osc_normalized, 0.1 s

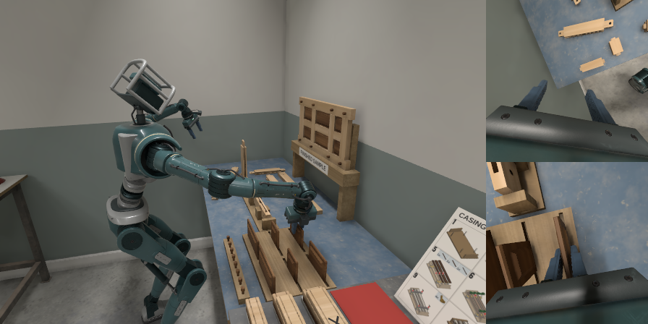R 488 -537 66, 8 30 -95, 97 -25 0, 16. L 406 399 290, 40 10 -91, -74 -54 -39, 74. Base. Camera -124 -1293 692, 43 84 -33, 89 -46 -3

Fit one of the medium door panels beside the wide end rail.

[0.001, -0.001, 0.013, 0.000, 0.000, 0.000, 1.00, 0.000, 0.000, 0.000, 0.000, 0.000, 0.000, -0.34, 0.000, 0.000, 0.000]
